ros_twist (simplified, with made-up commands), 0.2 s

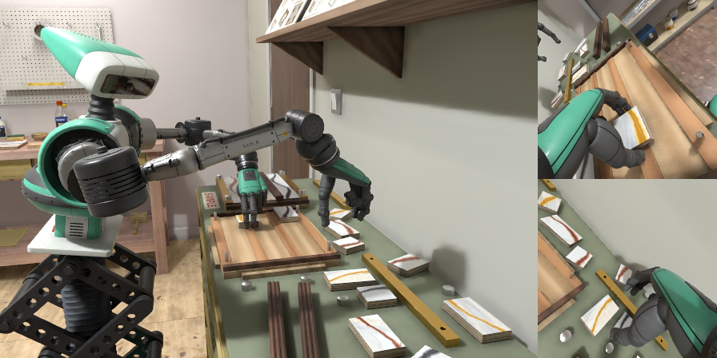R 568 -416 170, 0 1 -100, 96 29 0, 64, tips 15 7 124, 24 86 126, 6 87 125, -10 41 66, -21 39 60. L 428 -66 56, 1 0 -100, 0 100 0, 67, tips 15 -6 124, 24 -88 125, 7 -88 125, -10 -40 61, -21 -39 56. Base. Camera 257 -1189 463, 20 95 -25, 98 -21 -2

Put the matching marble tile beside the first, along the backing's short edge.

right_twist: {linear: {x: 0.000, y: 0.000, z: 0.000}, angular: {x: 0.00, y: 0.00, z: 0.00}}
right_gripper: {position: 0.064}
right_thumb: {thumb_x: 0.000, thumb_y: 0.000, thumb_z: 0.000}
right_index: {index_x: 0.000, index_y: 0.000, index_z: 0.000}
right_middle: {middle_x: 0.000, middle_y: 0.000, middle_z: 0.000}
right_ring: {ring_x: 0.000, ring_y: 0.000, ring_z: 0.000}
right_little: {little_x: 0.000, little_y: 0.000, little_z: 0.000}
left_twist: {linear: {x: 0.000, y: 0.000, z: 0.088}, angular: {x: 0.00, y: 0.00, z: 0.09}}
left_gripper: {position: 0.068}
left_thumb: {thumb_x: 0.000, thumb_y: 0.000, thumb_z: 0.000}
left_index: {index_x: 0.000, index_y: 0.000, index_z: 0.000}
left_middle: {middle_x: 0.000, middle_y: 0.000, middle_z: 0.000}
left_ring: {ring_x: 0.000, ring_y: 0.000, ring_z: 0.000}
left_little: {little_x: -0.002, little_y: 0.000, little_z: 0.011}
cmd_vel: {linear: {x: 0.000, y: 0.000}, angular: {z: 0.00}}
